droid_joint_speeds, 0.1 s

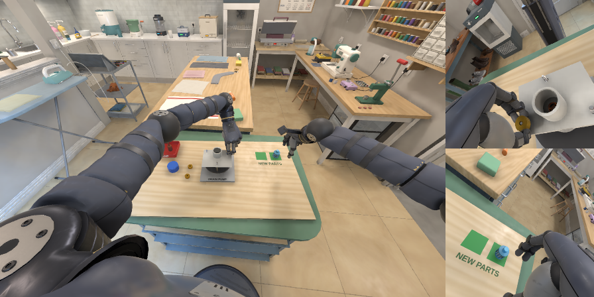R joints 81 25 -90 79 -124 58 -132, 667 -67 163, 0 0 -100, 97 26 0, 59, tips 14 9 124, 24 84 126, 6 83 125, -10 40 66, -21 39 59. L joints 80 20 -90 38 119 -101 -122, 591 190 133, 0 -1 -100, 77 64 0, 15, tips 15 -32 124, 24 -63 125, 6 -63 125, -10 -42 56, -22 -42 51. Torso joints 793. Base. Head 22 46. Camera 126 31 646, 65 26 -72, 38 -93 0

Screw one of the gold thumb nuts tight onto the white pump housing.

[0.00, 0.00, 0.00, 0.01, -0.01, 0.01, 0.01, 0.39, 0.000, 0.000, 0.000, 0.000, 0.000, 0.000, 0.000, 0.000, 0.000, 0.000, 0.000, 0.000, 0.000, 0.000, 0.000, 0.00, 0.01, 0.00, 0.02, 0.00, 0.00, 0.01, 1.00, 0.000, 0.000, 0.000, 0.000, 0.000, 0.000, 0.000, 0.000, 0.000, 0.000, 0.000, 0.000, 0.000, 0.000, 0.000, 0.000, 0.000, 0.000, 0.00, 0.00, 0.00]
